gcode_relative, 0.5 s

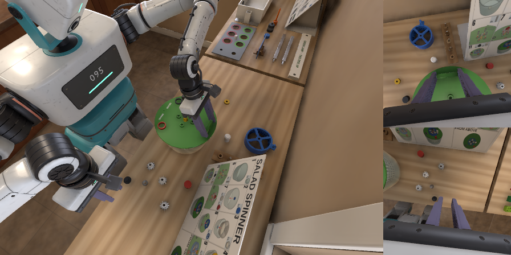R 341 -231 203, 0 0 -100, 5 -100 0, 25. L 463 118 149, 34 2 -94, 5 -100 0, 59. Base. Camera 594 -219 745, -26 44 -86, 87 49 -1

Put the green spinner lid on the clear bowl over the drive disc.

T2 G91 G1 X0.1 Y-0.2 Z-0.2 A0.1 B-0.4 C0.0 S76.4
